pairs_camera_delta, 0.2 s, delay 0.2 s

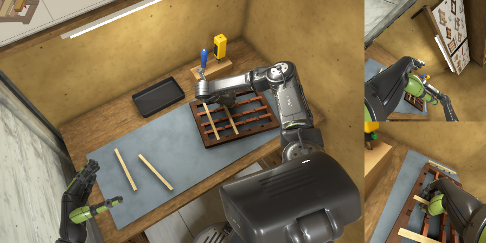R 185 -88 1250, 4 35 93, 96 -26 6, 15, tips 15 32 124, 24 62 125, 6 62 125, -10 40 61, -22 39 56. L -177 135 629, 74 -63 22, 64 58 -50, 96, tips 15 12 123, 21 -106 124, 4 -106 125, -13 -107 122, -28 -104 102. Base. Camera 1078, -6 -51 -86

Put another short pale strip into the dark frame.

R: position x=-9 y=-15 z=-42 rotation rx=+0.8 ry=-0.6 rz=-0.3 grip=+1 thumb thumb_x=+0 thumb_y=+0 thumb_z=+0 index index_x=+0 index_y=+0 index_z=+0 middle middle_x=+0 middle_y=+0 middle_z=+0 ring ring_x=+0 ring_y=+0 ring_z=+4 little little_x=+1 little_y=+0 little_z=+4 | L: position x=+0 y=+0 z=+0 rotation rx=+0.1 ry=+0.0 rz=+0.0 | base forward=+0 left=+0 turn_left=+0.0
